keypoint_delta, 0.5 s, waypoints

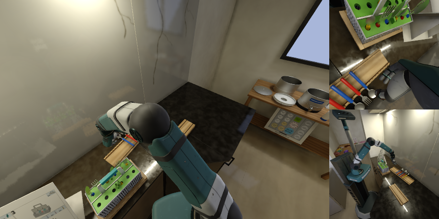R -299 665 442, 7 73 68, -50 62 -61, 25, tips 15 27 124, 24 67 125, 6 67 125. Base. Camera 820, 0 69 72, 100 0 0

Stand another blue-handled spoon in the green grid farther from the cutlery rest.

R445608590488497505498500501t500500500i500500500m500500500 B500500500
